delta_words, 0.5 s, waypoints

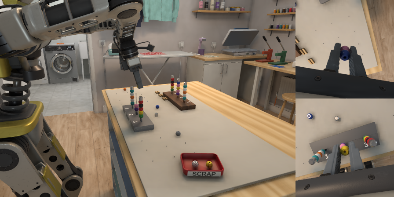R -34 225 808, 26 96 5, 21 0 -98, 17. L -117 196 1029, 0 100 0, -95 0 31, 18. Base. Camera 1213, 0 33 94, 100 0 0

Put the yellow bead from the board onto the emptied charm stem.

R left 14 down 12 away 12 ccw 2 close 17 L right 0 close 18 B500500500
